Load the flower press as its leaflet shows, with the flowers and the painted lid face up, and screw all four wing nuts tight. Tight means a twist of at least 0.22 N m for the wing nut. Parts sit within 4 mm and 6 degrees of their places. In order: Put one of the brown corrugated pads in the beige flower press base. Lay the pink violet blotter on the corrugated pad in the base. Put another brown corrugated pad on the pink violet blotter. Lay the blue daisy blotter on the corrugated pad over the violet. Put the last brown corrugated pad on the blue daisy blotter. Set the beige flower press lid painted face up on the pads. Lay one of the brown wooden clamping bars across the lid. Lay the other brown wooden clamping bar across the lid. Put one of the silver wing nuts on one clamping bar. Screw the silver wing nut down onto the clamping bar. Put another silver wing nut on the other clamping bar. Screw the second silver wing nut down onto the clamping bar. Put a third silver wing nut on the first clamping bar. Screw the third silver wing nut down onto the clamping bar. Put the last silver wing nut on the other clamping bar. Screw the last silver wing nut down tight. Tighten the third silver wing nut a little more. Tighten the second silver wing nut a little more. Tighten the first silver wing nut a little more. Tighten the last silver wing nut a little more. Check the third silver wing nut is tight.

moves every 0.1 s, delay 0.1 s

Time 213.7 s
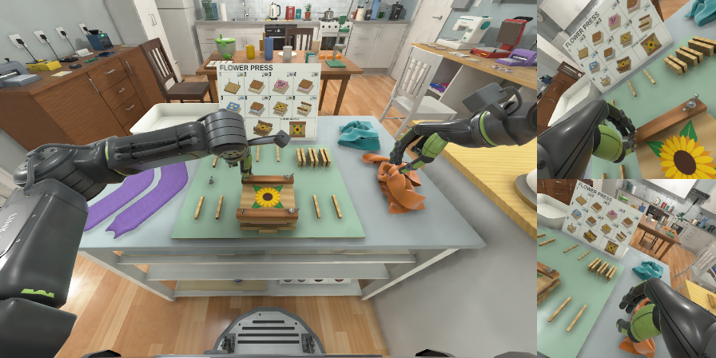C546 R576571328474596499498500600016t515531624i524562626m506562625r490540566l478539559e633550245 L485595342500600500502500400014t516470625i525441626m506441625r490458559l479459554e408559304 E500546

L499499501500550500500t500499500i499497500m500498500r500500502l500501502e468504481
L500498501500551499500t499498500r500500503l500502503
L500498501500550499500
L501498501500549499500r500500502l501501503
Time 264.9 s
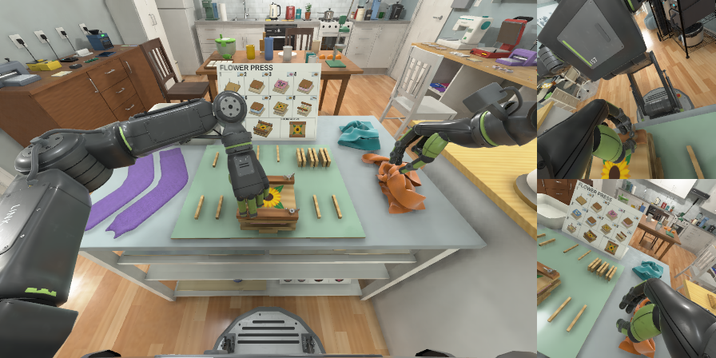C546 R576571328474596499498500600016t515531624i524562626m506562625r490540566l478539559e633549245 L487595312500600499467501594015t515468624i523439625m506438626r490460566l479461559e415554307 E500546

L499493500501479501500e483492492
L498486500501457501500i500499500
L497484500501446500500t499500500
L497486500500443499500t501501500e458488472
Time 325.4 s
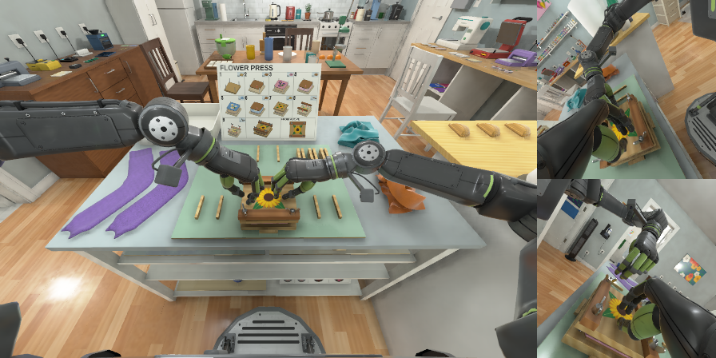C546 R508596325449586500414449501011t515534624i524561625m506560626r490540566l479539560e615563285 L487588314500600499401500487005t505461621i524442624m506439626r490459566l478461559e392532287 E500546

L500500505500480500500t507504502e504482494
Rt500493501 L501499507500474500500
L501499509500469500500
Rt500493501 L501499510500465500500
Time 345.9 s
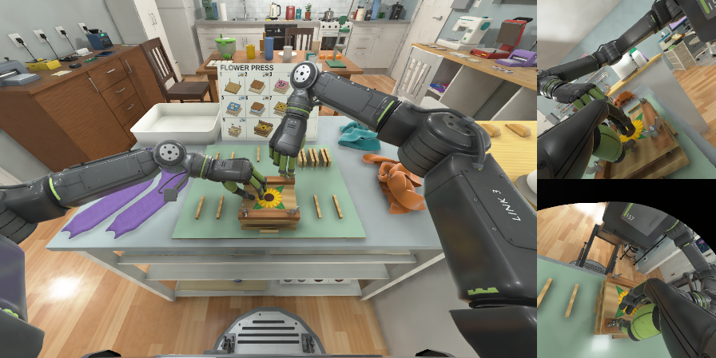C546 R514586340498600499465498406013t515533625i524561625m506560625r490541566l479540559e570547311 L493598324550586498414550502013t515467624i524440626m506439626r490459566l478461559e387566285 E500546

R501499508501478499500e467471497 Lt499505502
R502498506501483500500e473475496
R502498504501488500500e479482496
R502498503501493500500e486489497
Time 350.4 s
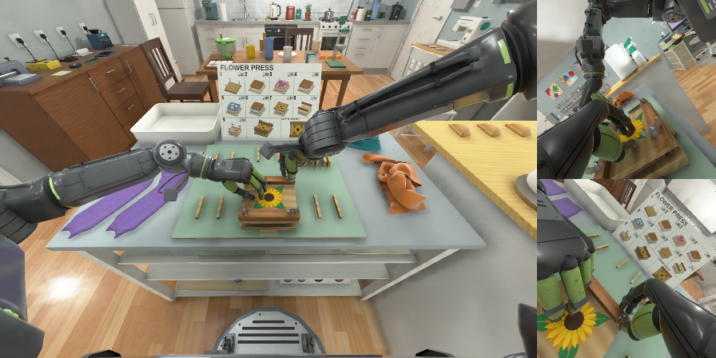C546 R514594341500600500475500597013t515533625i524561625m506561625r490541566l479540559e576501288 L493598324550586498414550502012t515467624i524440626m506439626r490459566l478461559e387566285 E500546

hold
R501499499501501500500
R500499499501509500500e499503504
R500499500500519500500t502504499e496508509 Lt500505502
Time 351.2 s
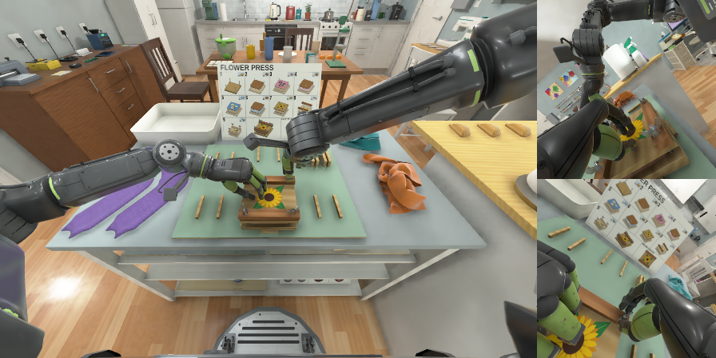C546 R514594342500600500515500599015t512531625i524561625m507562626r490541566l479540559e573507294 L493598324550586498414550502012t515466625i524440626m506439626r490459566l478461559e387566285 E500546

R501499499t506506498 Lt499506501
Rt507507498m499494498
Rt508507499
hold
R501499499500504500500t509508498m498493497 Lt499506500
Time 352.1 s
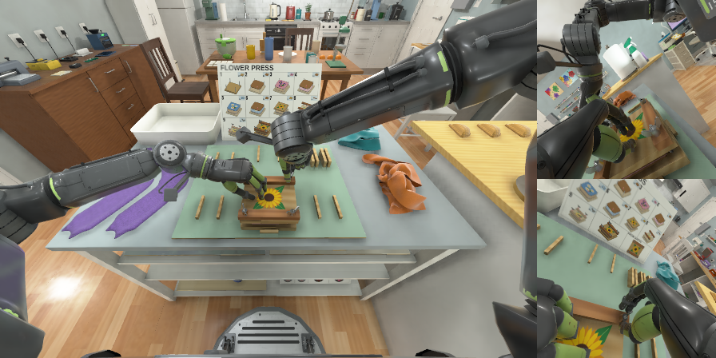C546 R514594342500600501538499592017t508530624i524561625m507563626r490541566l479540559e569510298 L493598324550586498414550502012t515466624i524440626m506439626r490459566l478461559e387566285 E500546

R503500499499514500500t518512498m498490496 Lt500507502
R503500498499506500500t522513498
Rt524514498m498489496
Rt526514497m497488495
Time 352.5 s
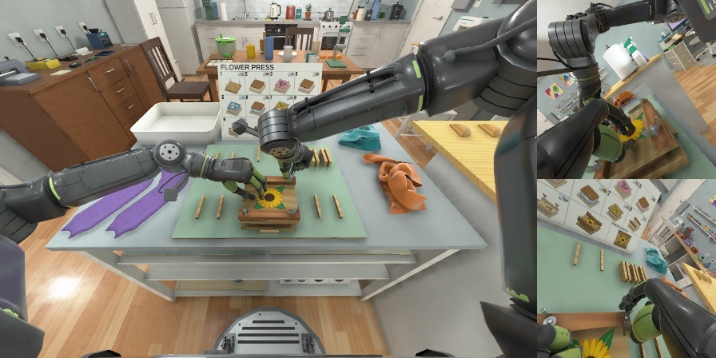C546 R514594342500600500552500585017t504530624i524561625m508564626r490541566l479540559e568513299 L493598324550586498414550502012t515467624i524440626m506439626r490459566l478461559e387566285 E500546

R503500498500495500500t528515496
R503500498500474500500t529515496m497487495
R503500497499456499500t530516495m497486494
R502499497500452499500t527517494e546507489
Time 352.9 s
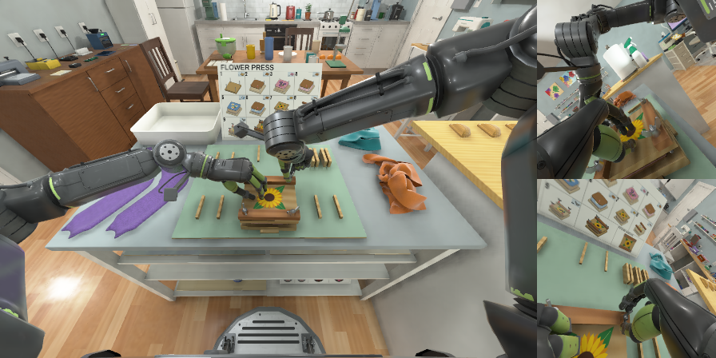C546 R514594342500600500527500596016t511530625i524561625m507563626r490541566l479540559e578514298 L493598324550586499414550502012t515467624i524440626m506439626r490459566l478461559e387566285 E500546

R501497498500457500500m498487494
R500492499500469501500 Lt500505501
R499486499501477501500t515515494
R499480499501478500500t510514494e516498489
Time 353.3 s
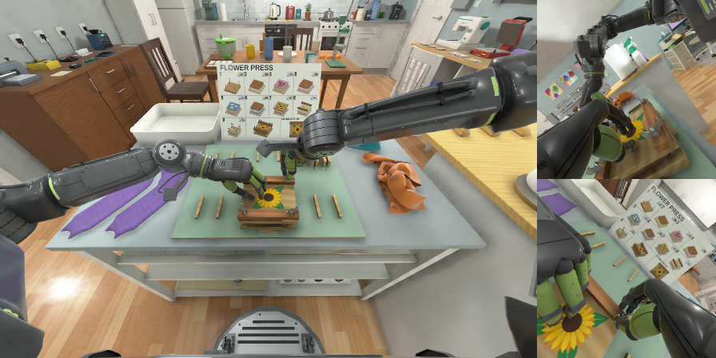C546 R514593341500600499470501595012t526534624i524561625m504560625r490541566l479540559e591518293 L492598324550587498413550502013t515468625i524440626m506439626r490459566l478461559e386566285 E500546

R499479498501479501500t505514495e515498489 Lt499504501
R500488495501484503500t493501500m501500500
R501497493502487505500t484490505m501508504
R500499491504485507500t484488505m502510505
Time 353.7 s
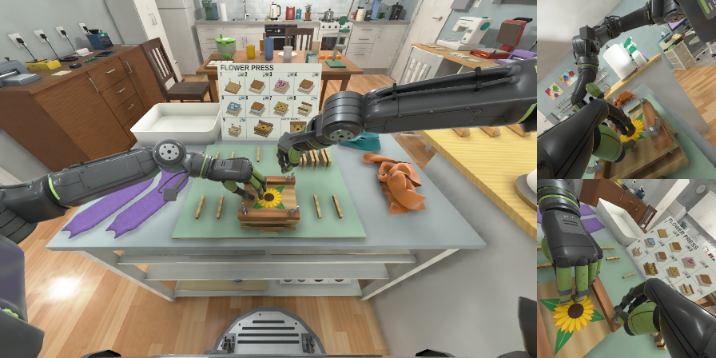C546 R514587340497600502444497583000t529544620i524561625m505552621r490541566l479540559e598519290 L493598324550587499413550502013t515467624i524440626m506439626r490459566l478461559e387566285 E500546

R499498488505482509500t489491503 Lt500504501
R498498485506477511500
R498498483507473512500 L502499498
R498498483507472513500e527546493 L503489497
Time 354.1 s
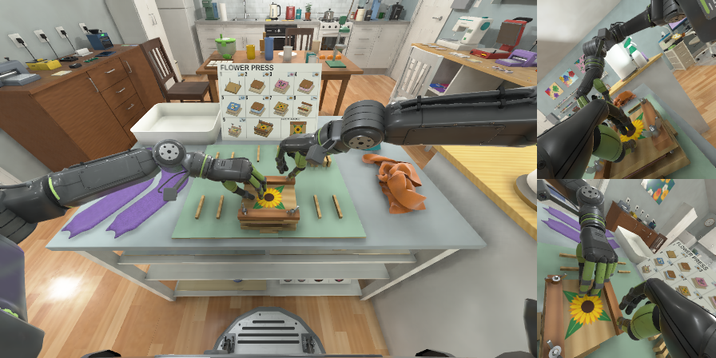C546 R512586335482598506423482562012t516534625i524561625m506560625r490541566l479540559e609529286 L493598324550587498413550502013t515468625i524440626m506439626r490459566l478461559e387566285 E500546

R497498484507472513500e523560497 L503479496
R498498485507473513500e517559497 L500475492499498504500t500498500
R498499485507474513500 L497477488498494509500t500497499
R497504486506477511500 L494485484497489515500t500496499
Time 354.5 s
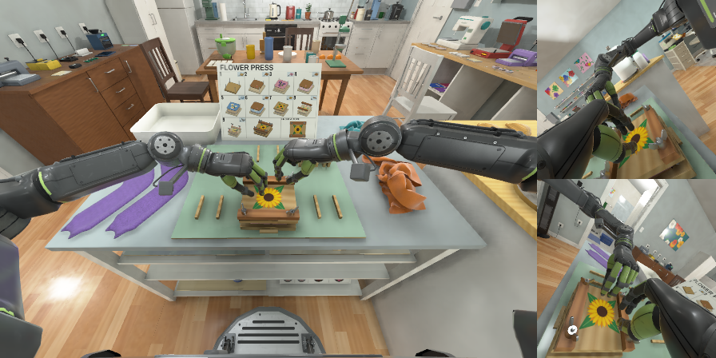C546 R510585328461592505411461524012t515533625i524561625m506560625r490541566l479540559e616552284 L493590322546589498411546499015t515470625i524440626m506439626r490459566l478461559e385558285 E500546

R497511489505482509500 L491493483497486519500e498455494
R498519493503489505500 L489497483497485519500e502456494
R499523497501495502500 L490498484497486518500
R499516498 L492499486497487517500
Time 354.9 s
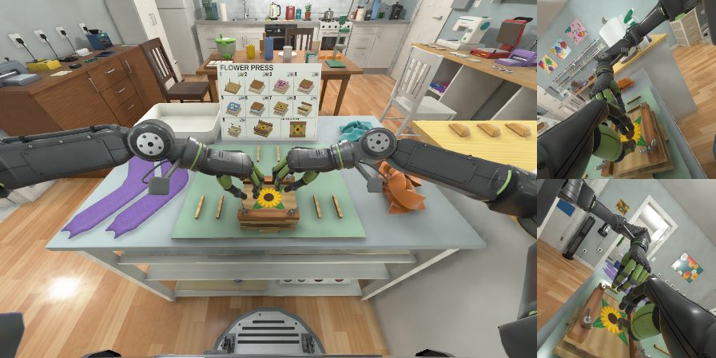C546 R509591325450587501413450502012t515533625i524561625m506560625r490541566l479540559e616563285 L488588315521598502404521479013t515467624i524440626m506439626r490459566l478461559e385540282 E500546

R500506499 L493499488497489514500
L495499491498492510500
L496499493499495507500
L498499496499497504500
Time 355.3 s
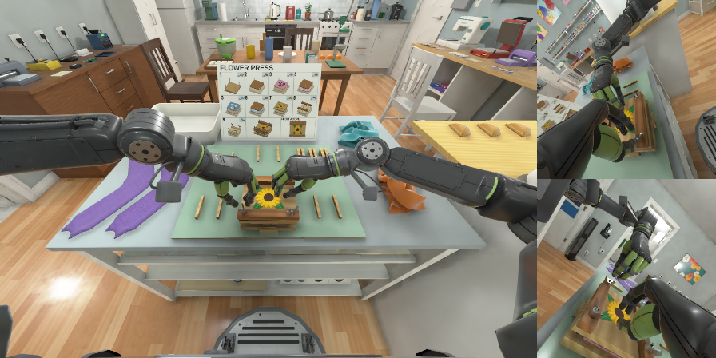C546 R509594325450587500413450501012t515533625i524561625m506560625r490541566l479540559e616564284 L484588311503600500406503466012t515467624i524440626m506439626r490459566l478461559e387533282 E500546

hold
L500499499
hold
hold
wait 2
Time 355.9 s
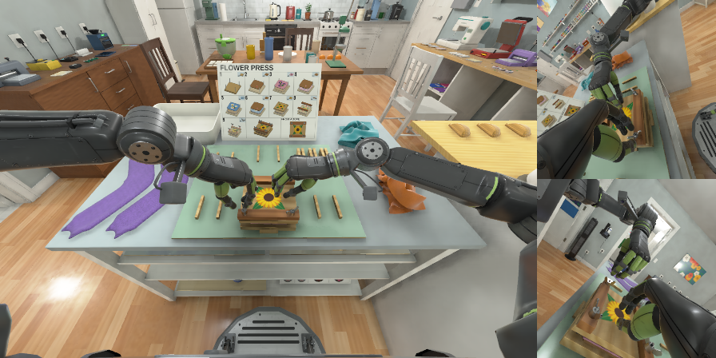C546 R509594325450587500413450501012t515533625i524561625m506560625r490541566l479540559e616564284 L484588311500600499407500464012t515467624i524440626m506439626r490459566l478461559e388532282 E500546

R499499500
hold
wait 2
R500503498 L503502503500500501500
R499507498500500501500 L506506507
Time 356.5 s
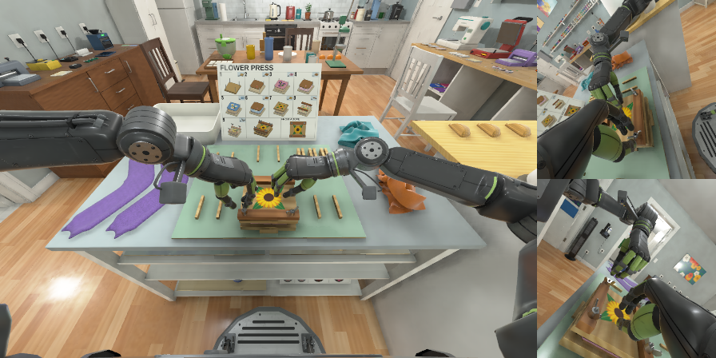C546 R509594325450587500413450501012t515533625i524561625m506560625r490541566l479540559e616564285 L484588311500600499407500464012t515467624i524440626m506439626r490459566l478461559e388532282 E500546

R500508499 L505510505
R500505499 L502512501501503500500
L500512499501516500500
L500509499500530500500e504517510
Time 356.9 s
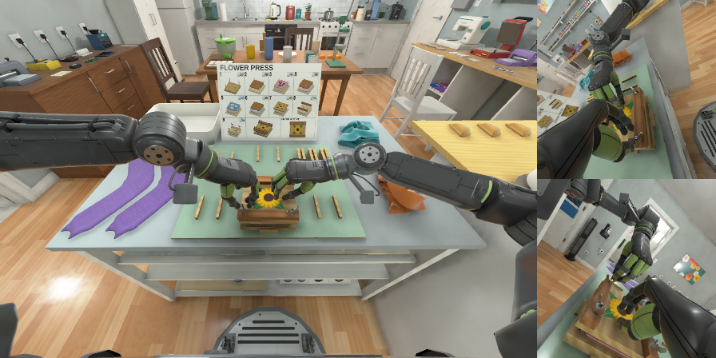C546 R508596325449586500414449502011t515535624i524561625m506560625r490541566l479540559e615566284 L485593313499600500405499468012t515467624i524440626m506439626r490459566l478461559e390535286 E500546

R499501499t500498500 L501505500499537500500e508517514
Rt500497500 L502501500500539500500
L501499499500539500500
L501499498500539500500
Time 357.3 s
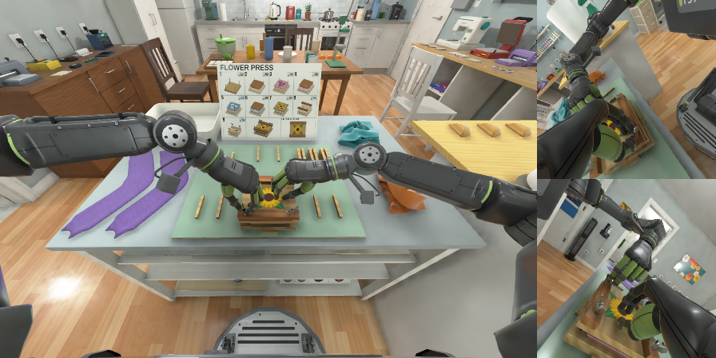C546 R508596325449586500414449502011t515535624i524561625m506560625r490541566l479540559e616566284 L486595313499600500401499514012t515467624i524440626m506439626r490459566l478461559e393540291 E500546

Rt500496501 L501499498500539500500e524508520
L501499498500536500500
L501499498500523500500i500501499
Rt499495502
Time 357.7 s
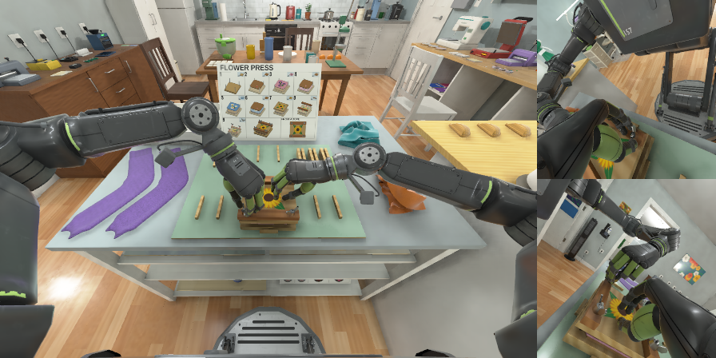C546 R508597325449586500414449502011t515535624i524561625m506560625r490541566l479540559e615566284 L486595312499600500424500565015t517469625i524438626m506439626r490459566l478461559e403545299 E500546

Lt496497499i500502499
Lt495496499
Rt499494501 L499499499500502500500
L500499499500512500500t495495499i500503499
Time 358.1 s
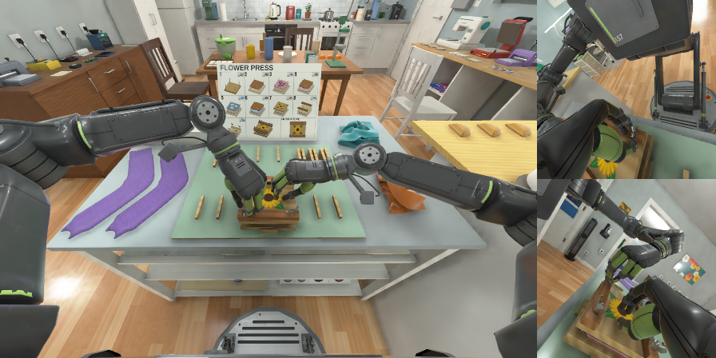C546 R508596325449586500414449502011t515535624i524561625m506560625r490541566l479540559e615566284 L487595312500600500429500570016t518469625i523438626m506439626r490459566l478461559e404546301 E500546

L500500499500522500500t494495499
Rt499494501 L501500498500527500500t493494498i501504499e523500512
Rt499493501 L500500498500526501500t490493498
L499500498500517501500t487492497i501505498
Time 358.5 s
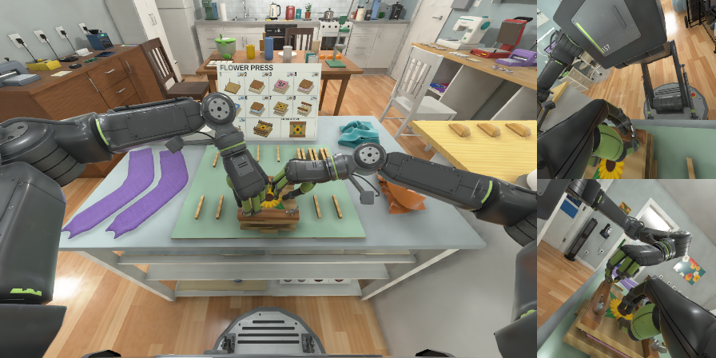C546 R508596325449586500414449502011t515535624i524561625m506560625r490541566l479540559e615566284 L487595312500600500449500586017t522470625i523437626m506439626r490459566l478461559e410546304 E500546

Lt486492497i501506498
Rt499492502 L498499498500502500500t485491496
Lt484491497i501507499
L499499499500503500500t483490496
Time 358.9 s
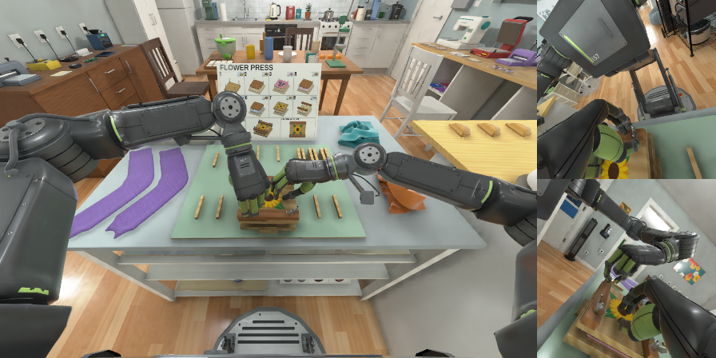C546 R508596325449586500414449502012t515534624i524561625m506560625r490541566l479540559e615566284 L487595312500600500462500593017t522470625i523437626m506439626r490459566l478461559e414546306 E500546

L499499499500509500500t482489496i501508499
L499500498500515500500t480488495i502508498
Rt500492502 L499500498500512501500i502509497
Lt477487495i502509497
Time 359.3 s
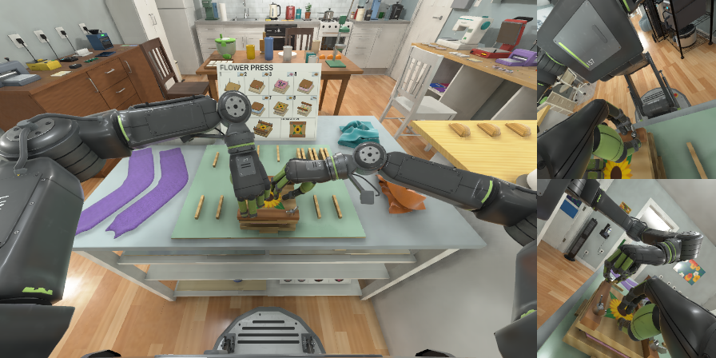C546 R508596325449586500414449501012t515534624i524561625m506560625r490541566l479540559e615566284 L487595312500600500473500596017t524471625i523437626m506439626r490459566l478461559e416547307 E500546

L499499499500503500500t478486494
Lt485488494i499507497
L501499500500503500500
Rt499493501 L501499499500511500500t486487494
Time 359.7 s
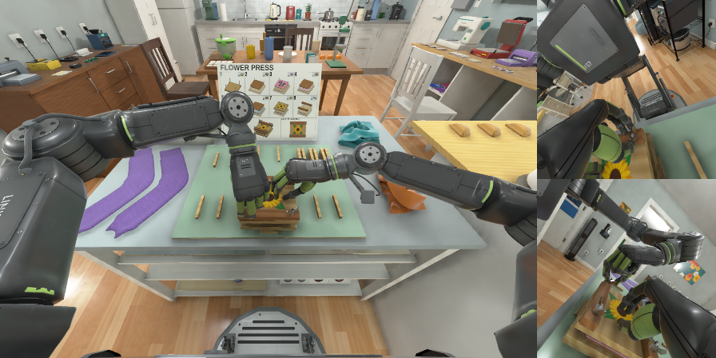C546 R508596325449586500414449502013t515533625i524561625m506560625r490541566l479540559e616566284 L487595312499600499476501597014t513468624i525439625m506439626r490459566l478461559e418547307 E500546

L502498499500519500500i499508498e515499505
L502498499500515500500t486487494
L501499499501507500500t485486494i499510498
Rt499492501 Li499511497
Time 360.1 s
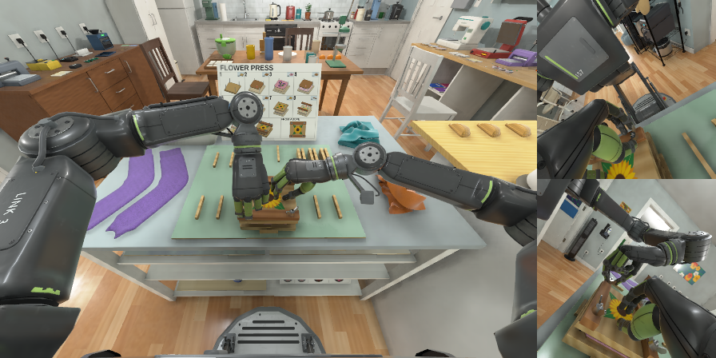C546 R508596325449586500414449502012t515533625i524561625m506560625r490541566l479540559e615566284 L487595312499600499492501600016t516469625i524437626m506439626r490459566l478461559e421547309 E500546

Lt483485494
L501499499500499499500t483485493
L501499500500482499500t484484493i499511496
L501498501500463499500i499512496e470498488
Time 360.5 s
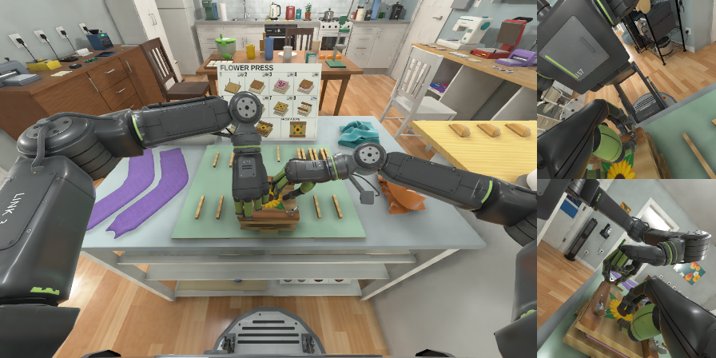C546 R508596325449586500414449502013t515533624i524561625m506560625r490541566l479540559e615566284 L487595312499600499481500598014t515468624i524438626m506439626r490459566l478461559e419548308 E500546

L501494501500453499500
Rt499493501 L501488502501449499500t489486494e460490478
L501485502501445499500t493488495e459484473
L499485502500444499500t496490496e460482469
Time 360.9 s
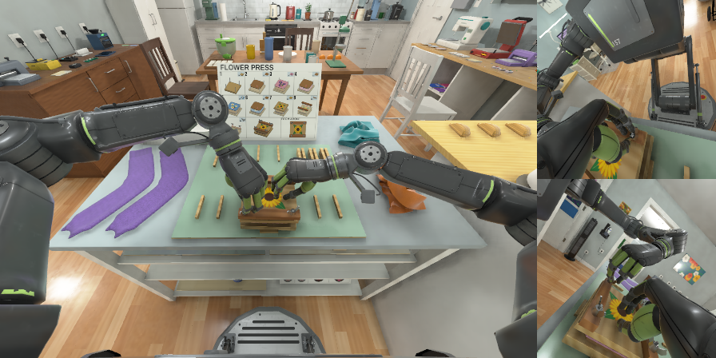C546 R508596325449586500414449502013t515532624i524561625m506560625r490541566l479540559e616566284 L487592313499600500419499559000t501456619i523448623m506439626r490459566l478461559e402543299 E500546

Rt500494501 L497491500500447499500t509506504i500494502e467482470
L497494499500451499500t512512506i501491503e474480472
L498495499500455499500t512512505e484475476
L498497499500459499500i500496501e493471480
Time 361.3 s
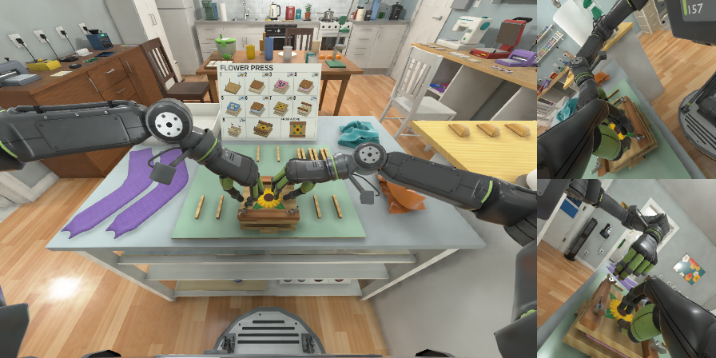C546 R508596325449586500414449501013t515532624i524561625m506560625r490541566l479540559e616566284 L486589313499600499401499489009t512464624i524441625m506439626r490459566l478461559e391534287 E500546

Rt500495502 L498498499500462499500
L499498498500463500500
L499499498500464500500e508482497
L499499498500464500500e509497507
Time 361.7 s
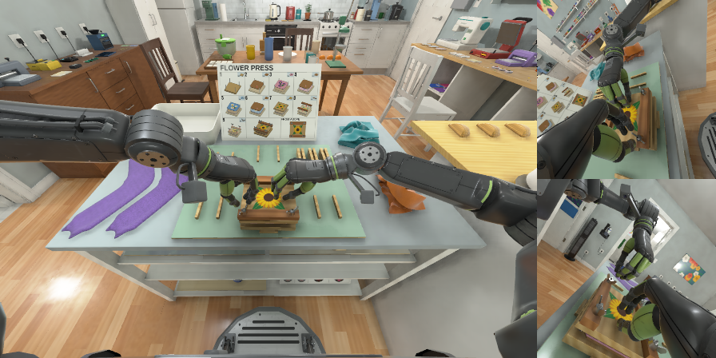C546 R508596325449586500414449502013t515533625i524561625m506560625r490541566l479540559e615566285 L485589313500600499421499439012t515467624i523440625m506439626r490459566l478461559e392523283 E500546

L498500498500462500500e514501514
L499499498500457500500
L500499498500453500500
Rt499495501 L499500497500448501500
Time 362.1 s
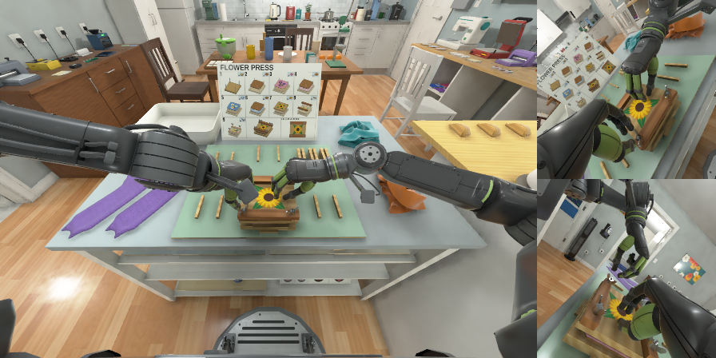C546 R508596325449586500414449502013t515533625i524561625m506560625r490541566l479540559e616566284 L485589312500600499463499407012t515467624i523440625m506439626r490459566l478461559e398522287 E500546

L497501496499443501500e561474520
L499500496499442501500e563477516
L502498498500445500500e558485511
Rt500494500 L503500498501453500500
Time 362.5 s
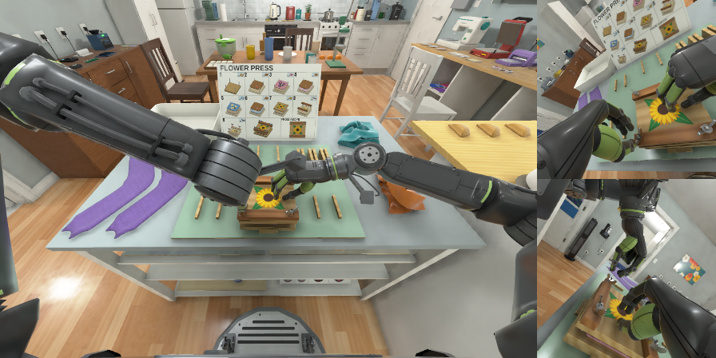C546 R508596325449586500414449502012t515534625i524561625m506560625r490541566l479540559e615566285 L484589311501600499551499414012t515467624i523440625m506439626r490459566l478461559e426511296 E500546

L502503497500463500500
L501509497499477500500
L499514498
L497514499500511501500
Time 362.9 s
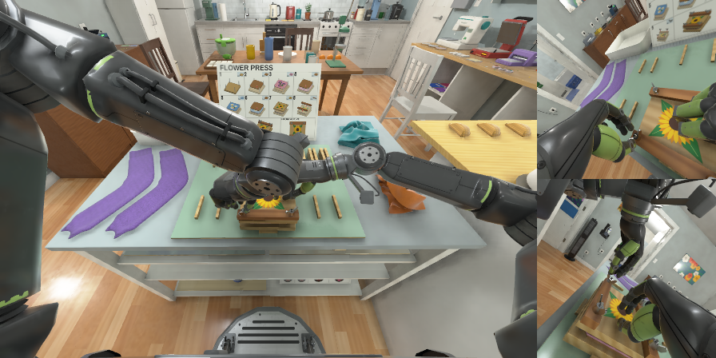C546 R508596325449586500414449502012t515533624i524561625m506560625r490541566l479540559e615566284 L485593311501600499579499438012t515467624i523440625m506439626r490459566l478461559e436512299 E500546

Rt499494502 L494509500499531501500
L494504500499542501500
L496501501499545500500
L500499502500545500500
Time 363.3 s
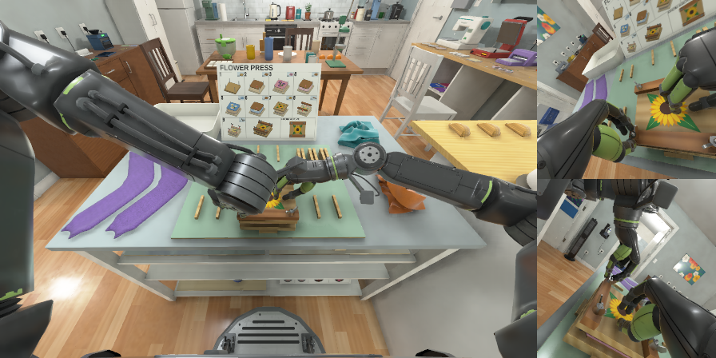C546 R508596325449586500414449501012t515533624i524561625m506560625r490541566l479540559e615566285 L484596311499600498535498406013t516468625i523440625m506439626r490459566l478461559e423515298 E500546

L502498502501545499500
L501498501501533498500
L501498500501515498500t496496499
Lt493495499
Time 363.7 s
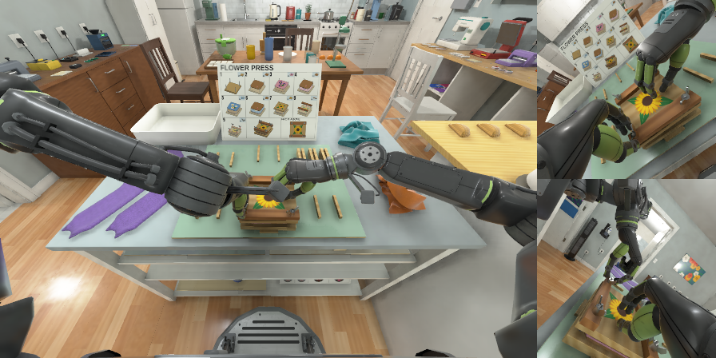C546 R509596325449586500414449502013t515532625i524561625m506560625r490541566l479540559e616566284 L484595312500600499490499401017t521471625i523438626m506439626r490459566l478461559e410520294 E500546

Rt500495501 Lt491494498
Lt490493498i501503500
Lt489492497i502504499
Rt500495501 Lt488492497
L502498500500501500500t487491497
Rt501496501 L502498500500507500500t486490497i502505499
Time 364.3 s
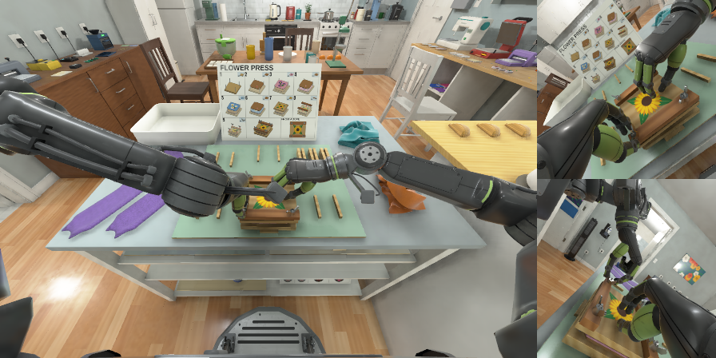C546 R508596325449586500414449502013t515532625i524561625m506560625r490541566l479540559e616566284 L484595312500600499490499401017t521470625i523437626m506439626r490459566l478461559e409520294 E500546

L502498500500515500500t485490497
L501498500500520499500t483489496
L502499500500521499500t481488496i502506498e480507490
Rt500497501 L503499500501516499500t480487496i502507498
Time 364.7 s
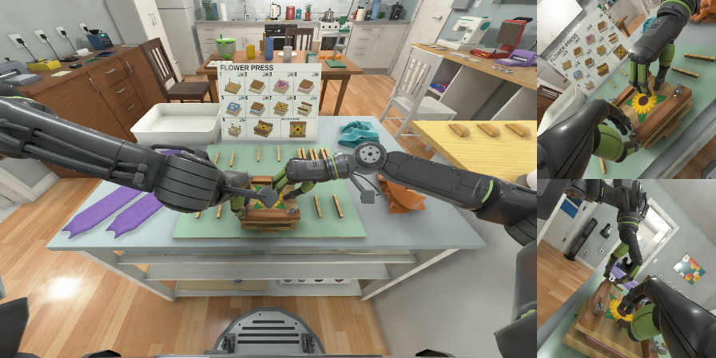C546 R509596325449586500414449502013t515532625i524561625m506560625r490541566l479540559e616566284 L484595312500600499474499403018t525471625i523437626m506439626r490459566l478461559e404522292 E500546

L503498499501509500500
L503498498500505500500t474485495
Lt473485494i502507498
hold
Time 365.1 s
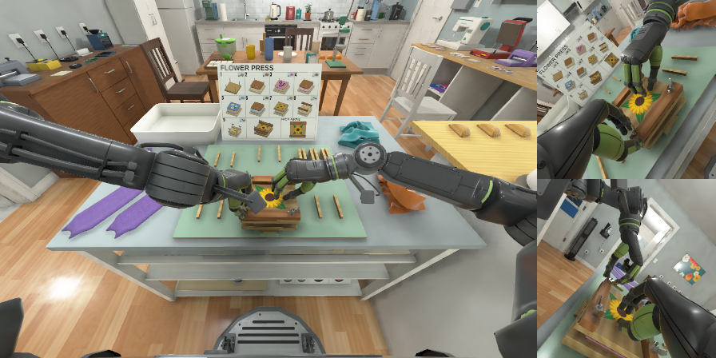C546 R509596325449586500414449502013t515533625i524561625m506560625r490541566l479540559e616566284 L484595313499600500463499407017t528471625i523438626m506439626r490459566l478461559e401523291 E500546

Lt472484493i503508497
hold
Lt472484493i503509497
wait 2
Lt472483493i502510497
hold
Rt499496501
Li502511497
Rt498496500 L503498497500490499500
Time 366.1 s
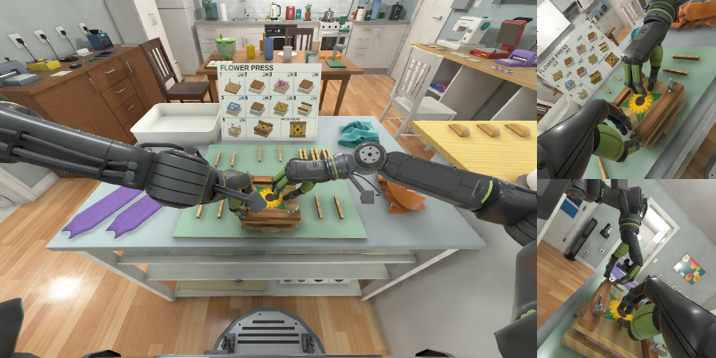C546 R508596325449586500414449502012t516533625i524561625m506560625r490541566l479540559e616566284 L484595313499600499464499407016t528470625i523438626m506439626r490459566l478461559e401523291 E500546

L503499496500467499500t473482493e536486516
L503498496500454500500t473482492e552482520
L503497497500452500500t476482492i500511497e554485517
L501494498500459500500t479482491i499512496
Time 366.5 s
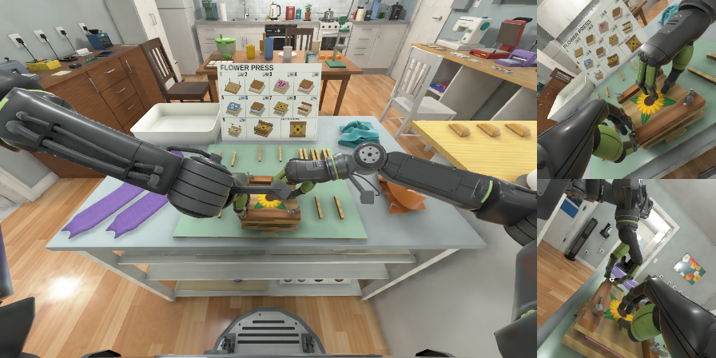C546 R508596325449586500414449502012t515534624i524561625m506560625r490541566l479540559e615566285 L484595312500600499514499401014t517468625i526439626m506439626r490459566l478461559e420517298 E500546

L500489498501471500500
Rt499494502 L499483497501478500500t488483492
L498478497500478500500t491484493
Rt499494502 L499482499499485500500t503495499i498504498
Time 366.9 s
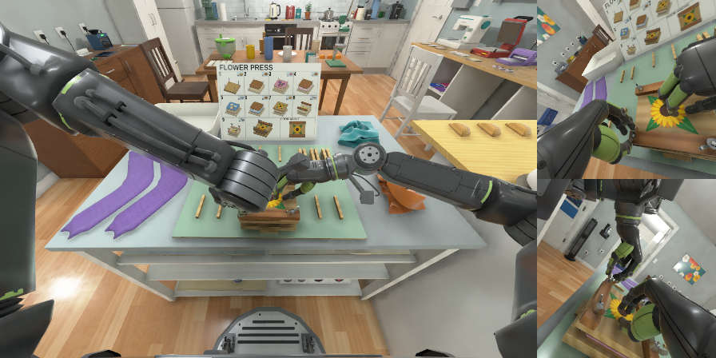C546 R508596325449586500414449502012t515534624i524561625m506560625r490541566l479540559e615566284 L485591311500600500557500418000t500455618i526448623m506439626r490459566l478461559e429513298 E500546

L500492504500499500500t512511506i499493502
L500498509500512500500t514514507i500491504
L499500512500519500500t510511505i500492503
L498500515500525500500i499496501e476505496
